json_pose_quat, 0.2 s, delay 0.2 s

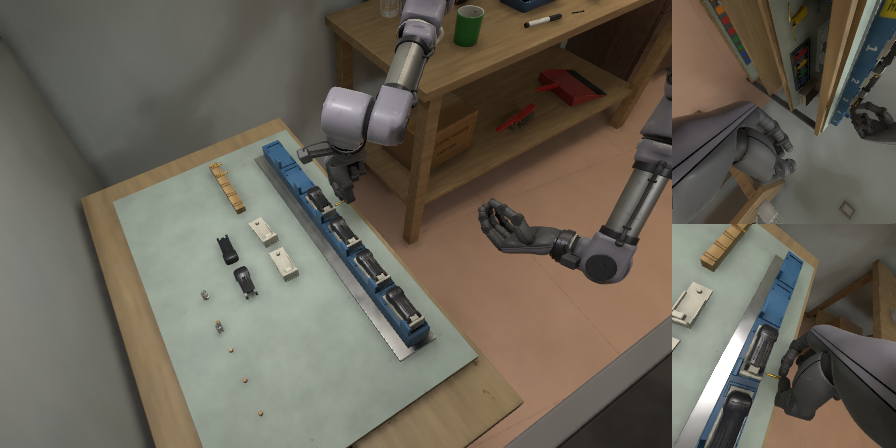R 197 -331 69, 27 30 -91, -72 -57 -40, 0, tips 15 38 108, 21 53 110, 5 45 63, -12 43 56, -28 40 51. L 100 -61 41, -45 -80 40, -11 50 86, 10, tips 15 -34 124, 22 -59 125, 5 -59 125, -12 -60 122, -31 -61 110. Base. Camera 716 -111 707, -56 -27 -78, -37 93 -5
{"right": {"position": [0.197, -0.331, 0.069], "rotation": [0.198, -0.883, 0.421, -0.060], "gripper": 0.000, "thumb": [0.015, 0.038, 0.108], "index": [0.021, 0.053, 0.110], "middle": [0.005, 0.045, 0.063], "ring": [-0.012, 0.043, 0.056], "little": [-0.028, 0.040, 0.051]}, "left": {"position": [0.100, -0.061, 0.041], "rotation": [0.835, 0.496, -0.230, -0.068], "gripper": 0.010, "thumb": [0.015, -0.034, 0.124], "index": [0.022, -0.059, 0.125], "middle": [0.005, -0.059, 0.125], "ring": [-0.012, -0.060, 0.122], "little": [-0.031, -0.061, 0.110]}, "base": [0.000, 0.000, 0.000]}

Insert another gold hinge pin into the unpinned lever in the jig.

{"right": {"position": [0.202, -0.336, 0.069], "rotation": [0.188, -0.886, 0.411, -0.105], "thumb": [0.017, 0.045, 0.105], "index": [0.020, 0.047, 0.106]}, "left": {"thumb": [0.015, -0.035, 0.124]}}
